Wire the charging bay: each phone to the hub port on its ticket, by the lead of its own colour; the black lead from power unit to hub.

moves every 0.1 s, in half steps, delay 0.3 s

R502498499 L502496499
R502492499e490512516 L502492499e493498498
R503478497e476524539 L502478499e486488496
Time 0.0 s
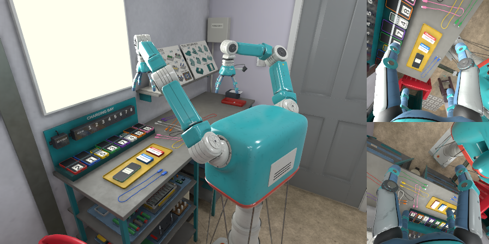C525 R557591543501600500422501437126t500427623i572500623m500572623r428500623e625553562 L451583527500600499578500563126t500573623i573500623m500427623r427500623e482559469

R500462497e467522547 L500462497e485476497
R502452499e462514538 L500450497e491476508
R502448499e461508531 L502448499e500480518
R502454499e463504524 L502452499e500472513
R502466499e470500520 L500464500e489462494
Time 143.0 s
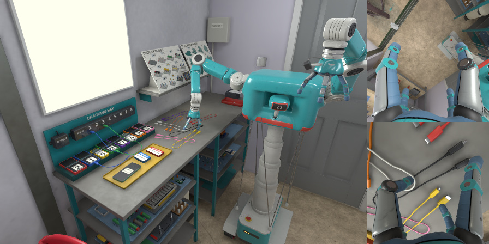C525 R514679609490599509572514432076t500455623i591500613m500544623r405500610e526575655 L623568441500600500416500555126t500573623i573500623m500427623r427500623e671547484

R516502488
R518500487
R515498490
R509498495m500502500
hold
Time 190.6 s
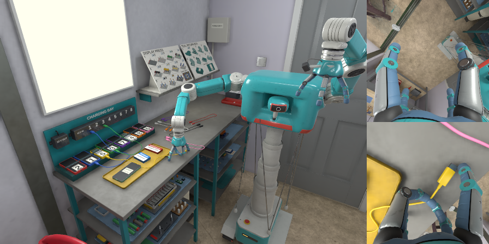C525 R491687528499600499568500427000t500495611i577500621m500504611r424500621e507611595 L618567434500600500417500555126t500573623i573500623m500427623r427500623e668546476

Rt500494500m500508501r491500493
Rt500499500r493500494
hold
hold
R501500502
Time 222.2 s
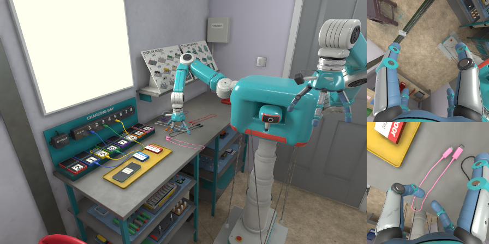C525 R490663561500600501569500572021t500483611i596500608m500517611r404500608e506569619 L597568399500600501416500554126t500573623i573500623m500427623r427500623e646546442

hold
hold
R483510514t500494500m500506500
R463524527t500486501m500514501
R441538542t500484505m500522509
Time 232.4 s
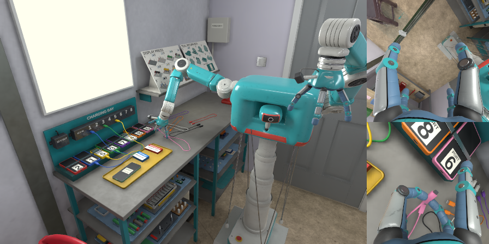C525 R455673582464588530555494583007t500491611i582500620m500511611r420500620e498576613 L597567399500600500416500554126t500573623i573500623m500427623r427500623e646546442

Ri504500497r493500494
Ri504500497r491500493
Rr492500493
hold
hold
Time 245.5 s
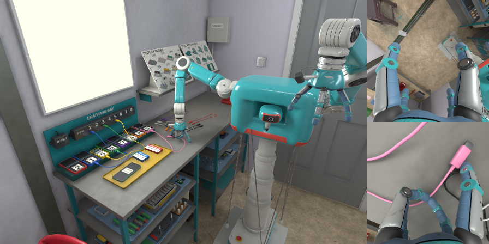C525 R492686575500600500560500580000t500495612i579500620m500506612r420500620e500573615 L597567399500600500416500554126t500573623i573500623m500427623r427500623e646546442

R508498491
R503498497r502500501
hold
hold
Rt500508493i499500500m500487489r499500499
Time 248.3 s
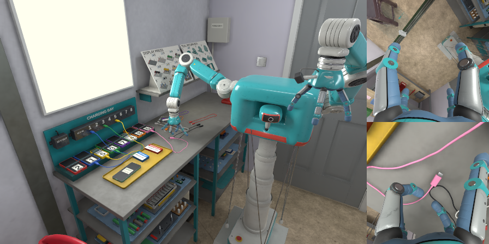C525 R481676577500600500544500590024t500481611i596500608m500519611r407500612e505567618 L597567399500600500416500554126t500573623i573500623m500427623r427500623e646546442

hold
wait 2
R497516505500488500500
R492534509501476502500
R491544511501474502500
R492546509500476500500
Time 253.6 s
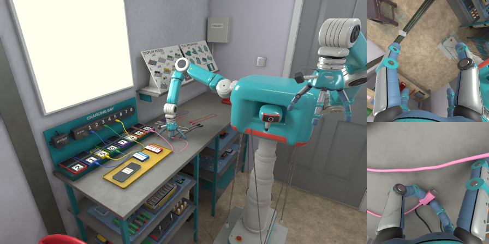C525 R477688580500600500521500598014t500486611i597500608m500514611r404500609e499575614 L597567399500600500416500554126t500573623i573500623m500427623r427500623e646546442

Rt500502498i499500501m500496497r501500501
R501498502t500504496i496500503m500492494r504500504
Rt500506496i493500505m500491493r505500504
Ri495500504r505500504
Rt500507496i495500504m500490493r505500504
Ri494500504r505500504
Rr506500504
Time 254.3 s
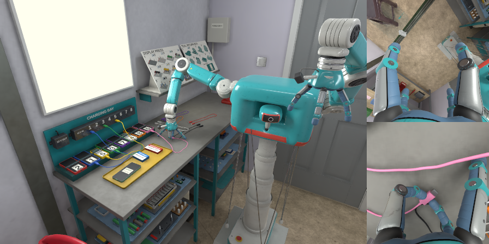C525 R477688580500600500521500598011t500488611i592500612m500512611r406500611e499574614 L597567399500600500416500554126t500573623i573500623m500427623r427500623e646546442

Ri494500504r506500504
Ri494500503r506500504
hold
R500488500i494500503r505500503
R500476500
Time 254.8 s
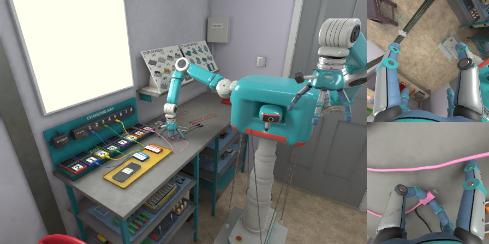C525 R477688580500600500521500598011t500488612i585500617m500512611r414500616e499574614 L597567399500600500416500554126t500573623i573500623m500427623r427500623e646546442

R499454498501500504500i496500502
R495434494502502511500i496500502r502500501
R487416482504504517500e535464520
R474408470507508526500t500507495i497500502r502500501e533474519
R455412451509512532500
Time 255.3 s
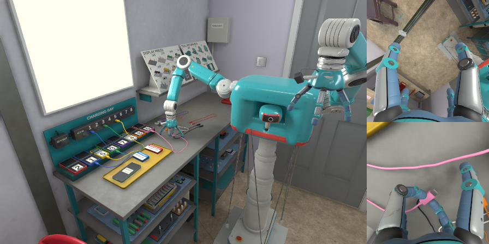C525 R477681580497600501521500598011t500488612i579500620m500512611r419500620e502571616 L597567399500600500416500554126t500573623i573500623m500427623r427500623e646546442

R439422439510516533500
R425430438513518539500r502500501
R414434450517520544500
R404438471522520553500
R397444494525520557500
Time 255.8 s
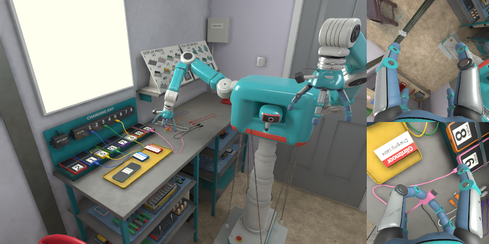C525 R464658568471595510532500595011t500488611i575500622m500512611r421500620e506566618 L597567399500600500416500554126t500573623i573500623m500427623r427500623e646546442

R392448509530518559500
R394456520530516556500
R399466529530512551500
R402472537529508546500
R412478539525504539500
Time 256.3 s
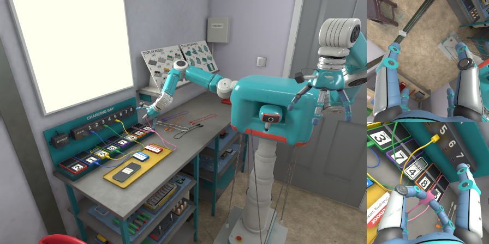C525 R436642564433564537549500587011t500488611i575500622m500512611r422500621e494577608 L597567399500600500416500554126t500573623i573500623m500427623r427500623e646546442

R421484537524502534500e485528476
R438488529518502527500
R458490518511500519500
R479494513506500510500
R495496507503500503500
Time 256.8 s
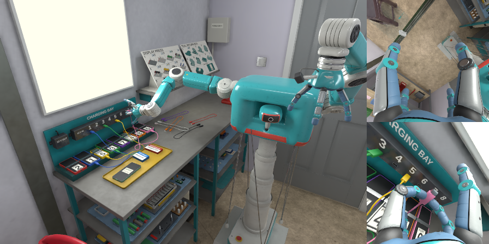C525 R411635573419525553554500584011t500488611i575500622m500512611r422500621e488587600 L597567399500600500416500554126t500573623i573500623m500427623r427500623e646546442

hold
R503498500
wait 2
Ri505500497r497500498
Ri506500497r494500497
Ri506500497r494500496
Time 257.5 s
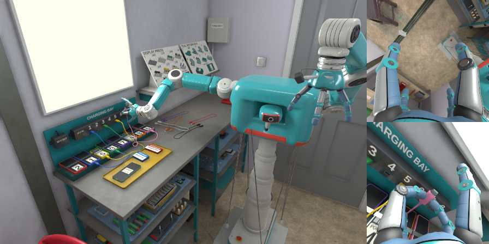C525 R406634575417517554555500584011t500488611i575500622m500512611r422500621e487590598 L597567399500600500416500554126t500573623i573500623m500427623r427500623e646546442

Ri506500496r494500496
Ri506500496r495500497
Ri506500496r494500496
Ri506500496r494500496
Ri506500496
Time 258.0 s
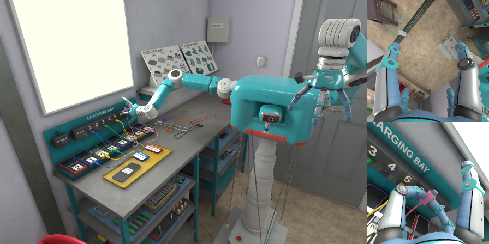C525 R406634575417517554554500584011t500488611i582500618m500512611r416500617e487590598 L597567399500600500416500554126t500573623i573500623m500427623r427500623e646546442

hold
hold
hold
R500498503
R489498509501500502500
R475498517502500506500
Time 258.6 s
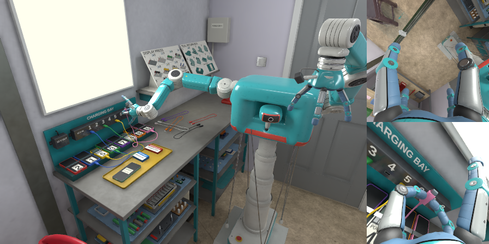C525 R406634575417517554555500584011t500488611i591500613m500512611r409500613e487590598 L597567399500600500416500554126t500573623i573500623m500427623r427500623e646546442

R466500522504500507500
R466500524504500507500
R470500523507500508500
R473498521507500508500e494506484
R476498515504500507500e495504485
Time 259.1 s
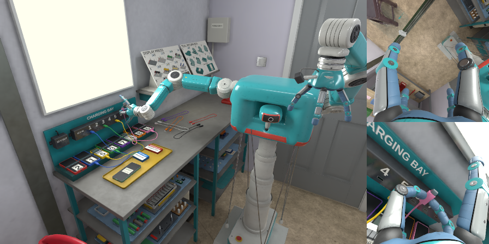C525 R400634578417513554555500584011t500488611i591500613m500512611r409500613e486592597 L597567399500600500416500554126t500573623i573500623m500427623r427500623e646546442

R480496514e498502491
R485502513e496506493
R488504510e498506494
R491508508e498508494
R495508507e498506494
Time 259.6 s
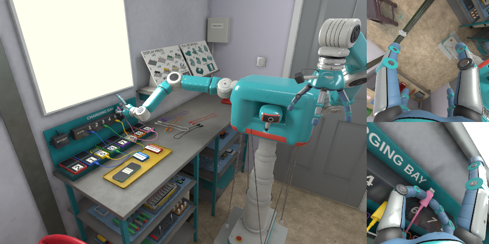C525 R393634583417506555555500584011t500488611i591500613m500512611r409500613e485594594 L597567399500600500416500554126t500573623i573500623m500427623r427500623e646546442

R498508504
R498508504
hold
R498508504
hold
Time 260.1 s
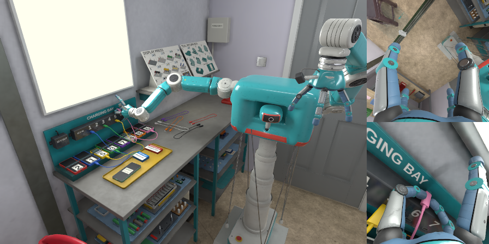C525 R392636584417506555555500584011t500488611i591500613m500512611r409500613e485595593 L597568399500600500416500554126t500573623i573500623m500427623r427500623e646546442

hold
Rt500505497i504500497m500493496r496500497
Rt500510493i499500501m500485490r501500500
Rt500514489i496500503m500480483r504500503
Rr505500504
R504504499i494500504r506500504
R512502495499500496500i494500504r506500504
R527502485494500490500i494500504r506500504
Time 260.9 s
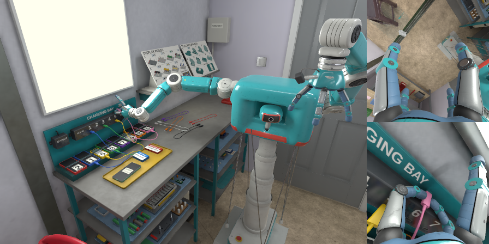C525 R392636584417506555555501584011t500488611i591500613m500512611r410500613e485595593 L597568399500600500416500554126t500573623i573500623m500427623r427500623e646546442

R537504476490500485500i494500503r506500503
R540514473486498478500i494500503
R537526476484498472500i494500503r503500502
R527538485483500475500r504500502
R516542491483500477500
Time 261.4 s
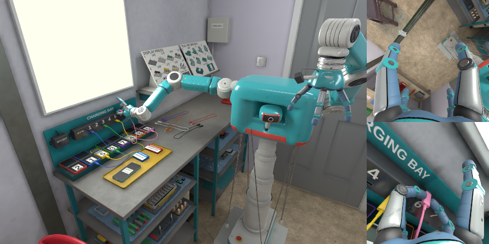C525 R397637581417514554555500584011t500488612i582500618m500512611r418500619e486592595 L597567399500600500416500554126t500573623i573500623m500427623r427500623e646546442

R507536496488500484500i498500501r502500501
R501524502495500491500i498500501r502500501
R500512503
hold
hold
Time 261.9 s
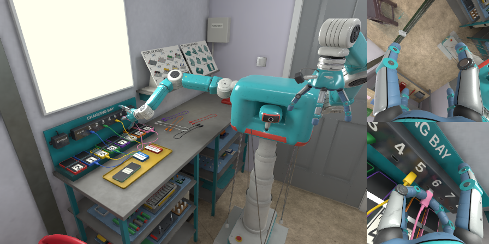C525 R403648577423539550554500584011t500488612i577500621m500512611r423500621e486591596 L597567399500600500416500554126t500573623i573500623m500427623r427500623e646546442

hold
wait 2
R497496503495502494500
R494494505491502489500
R491494508493500492500
R491494508497500497500
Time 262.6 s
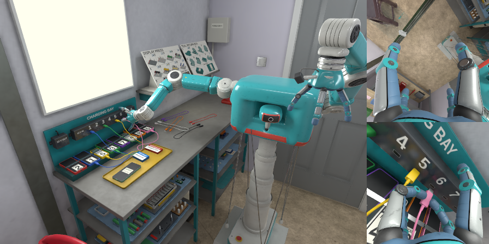C525 R403650577423540550554499584011t500488612i575500622m500512611r424500622e486591596 L597567399500600500416500554126t500573623i573500623m500427623r427500623e646546442

R491496505
R491494505501500502500
R494492505503500503500
R495492507501500504500
hold
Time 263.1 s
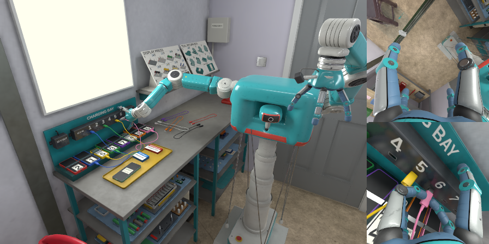C525 R400649578426546549555500583011t500488612i575500622m500512611r424500622e486591596 L597567399500600500416500554126t500573623i573500623m500427623r427500623e646546442

R497496505501500502500
hold
hold
Rt500520481i501500499m500472471r499500499
Rt500524474m500468460
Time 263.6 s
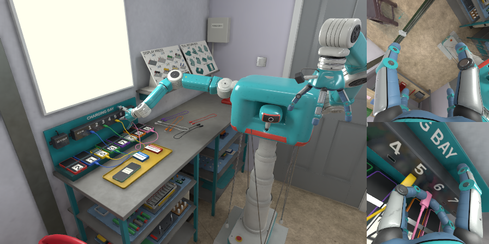C525 R400649579425544549555500584011t500488611i575500622m500512611r424500622e486591596 L597567399500600500416500554126t500573623i573500623m500427623r427500623e646546442

Rt500525473i501500500m500468459
Rm500467458r501500500
Rt500525472i499500501
hold
R494496508
R492496509
R489498512
R486498515503502503500
R486498515
R483498517
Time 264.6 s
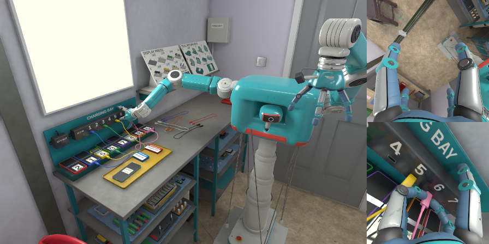C525 R400648578425545549555500584010t500489612i576500622m500513611r425500622e486591596 L597567399500600500416500554126t500573623i573500623m500427623r427500623e646546442

R482498518501500504500
R485498516
hold
hold
hold
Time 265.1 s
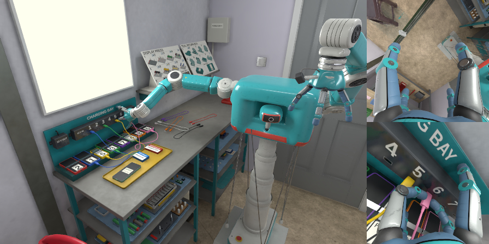C525 R398649580425543550555500583010t500489612i576500622m500513611r425500622e486592596 L597567399500600500416500554126t500573623i573500623m500427623r427500623e646546442

R491498511t500524473r499500500
R494498508t500519481i505500497m500471470r494500498
R497498505500500500500t500506493i514500492m500487489r486500493
R500496503t500495499i514500491m500502499r485500491
R500496500t500493500i511500493m500505500r489500492
R505494496t500493500i510500492m500506500
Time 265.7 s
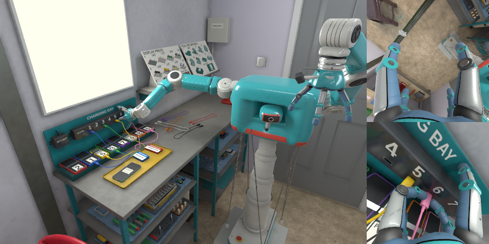C525 R398649580424543550555500584010t500489612i578500621m500513612r421500620e486592596 L597567399500600500416500554126t500573623i573500623m500427623r427500623e646546442

R512492492t500496501m500505501r496500497
R518486490497500497500t500499500m500502500
R528478484495500494500
R542470475492500488500t500501500m500499500r497500497
R557466465487500479500r497500497
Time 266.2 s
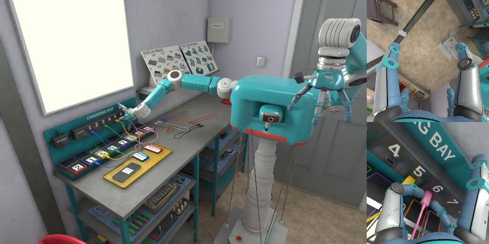C525 R399648578425543550555500584023t500482611i595500610m500518611r410500614e486591596 L597567399500600500416500554126t500573623i573500623m500427623r427500623e646546442

R568466457481500472500r497500497
R580474449476502463500
R588482448471504457500r497500497
R590492454468514456500
R589502463469526461500
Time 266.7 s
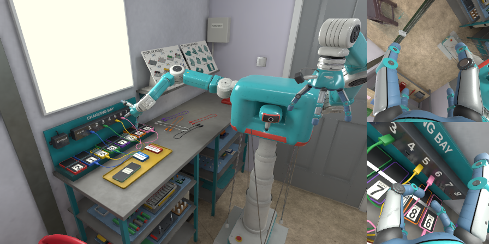C525 R414641569434562543555500584021t500483611i596500608m500517611r408500612e489584600 L597567399500600500416500554126t500573623i573500623m500427623r427500623e646546442

R588514480474542470500r494500495
R585522495479558479500
R585526504480568486500r497500497
R583528508480572489500r498500498
R583530513479574491500
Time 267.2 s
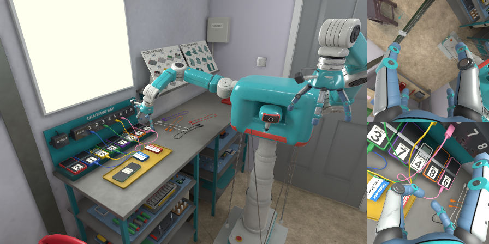C525 R439642559469589533574501567021t500483611i596500608m500517611r407500611e491579603 L597567399500600500416500554126t500573623i573500623m500427623r427500623e646546442

R581528512479574494500r497500497
R584528512479574497500
R583528511480574501500
R583528511480574504500r498500498
R581528512480574507500e540474540
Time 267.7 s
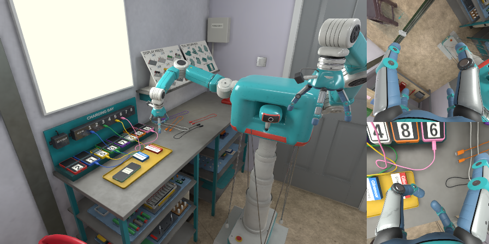C525 R463651561498597525600501504021t500483611i596500608m500517611r406500610e494576608 L597567399500600500416500554126t500573623i573500623m500427623r427500623e646546442

R579528512481572508500e538478536
R572528510484564509500
R556524510490550506500
R538516504492534507500
R520508501497518503500r498500498
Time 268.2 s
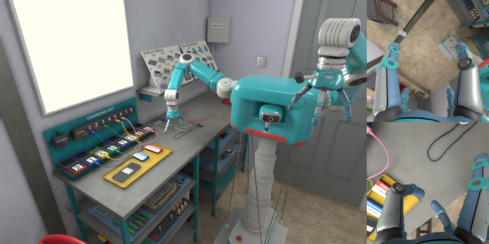C525 R485660563503600505580500440021t500483611i596500608m500517611r406500611e504569618 L597567399500600500416500554126t500573623i573500623m500427623r427500623e646546442

hold
R501498502500500500500
Rr498500498
hold
hold
Rr498500498 B494500500
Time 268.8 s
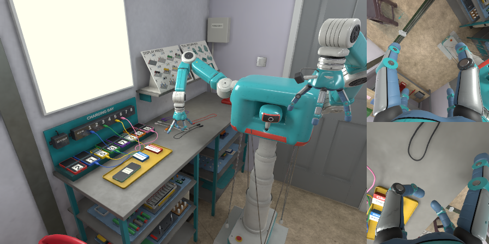C525 R492663564500600500565500424021t500483611i596500608m500517611r407500611e508566620 L597567399500600500416500554126t500573623i573500623m500427623r427500623e646546442

B483500500
Rr498500498 B471500500
Rr498500498 B461500499
Rr498500498 B451500498
B444500498
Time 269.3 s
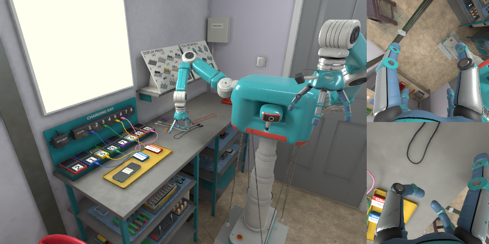C525 R495663568501600500565500424021t500483611i596500608m500517611r408500613e510566623 L599568402500600501416500554126t500573623i573500623m500427623r427500623e648546445

B440500497
Rr496500497 B436501497
B437501497
B439500498
Rr497500497 B445500499
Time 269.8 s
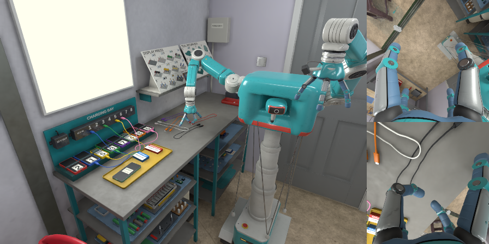C525 R511663593500600500565500424021t500483611i596500608m500517611r410500614e525566646 L615568428500600501416500554126t500573623i573500623m500427623r427500623e663546468

Rr497500497 B452500499
Rr497500497 B461500499
B472500498
B484500498
hold
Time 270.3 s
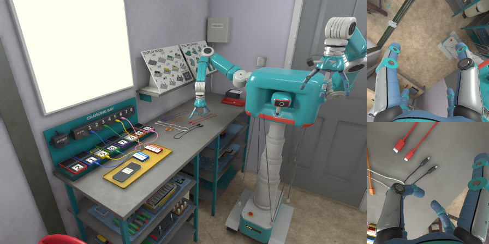C525 R528663619500600500565500424021t500483611i596500608m500517611r407500612e542566673 L632567454500600500416500555126t500573623i573500623m500427623r427500623e680546494

hold
hold
hold
hold
hold
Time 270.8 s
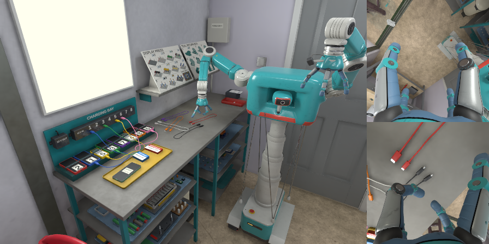C525 R531663624500600500565500424021t500483611i596500608m500517611r407500611e547566680 L634568458500600500416500555126t500573623i573500623m500427623r427500623e684546501

hold
hold
hold
hold
R492510507t500492500m500508500
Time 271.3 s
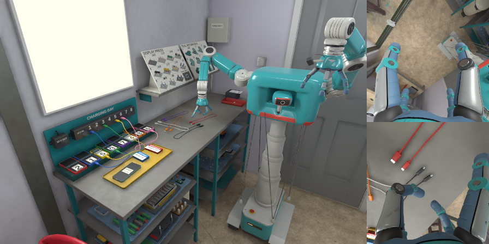C525 R531663624500600500565500424021t500483611i596500608m500517611r407500611e547566680 L634568458500600500417500555126t500573623i573500623m500427623r427500623e683546501

R484524512t500486501m500516503
R477536517t500483506m500523511
R474542519500498500500t500480511m500521511
R476540518m500514508
R480530514t500492505
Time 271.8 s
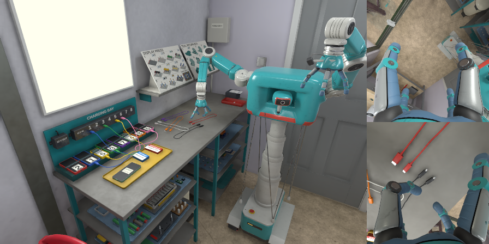C525 R528667626500600500565500424040t500473612i596500608m500527613r407500611e546567679 L634567458500600500417500555126t500573623i573500623m500427623r427500623e683546501

R491514508
R498502504
Rt500499500
hold
hold
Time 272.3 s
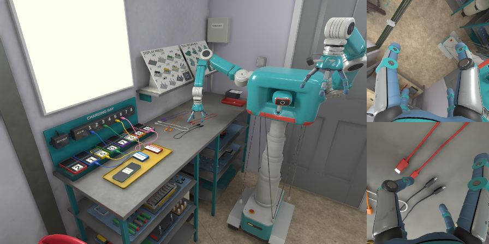C525 R523675629501600500565500424075t500456623i596500608m500544623r407500611e542570677 L634567458500600500417500555126t500573623i573500623m500427623r427500623e683546501

R497506515509512508500
R496518532519526516500
R496526535520528517500
R495528531519524513500
R499526517512514508500
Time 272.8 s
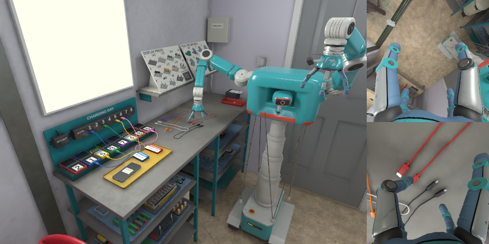C525 R523676632497600505560506420076t500455623i596500608m500545623r407500611e541570676 L634567458500600500416500555126t500573623i573500623m500427623r427500623e683546501

R503520503
R509510489
R514502483
R516500481
R513500484m500502500
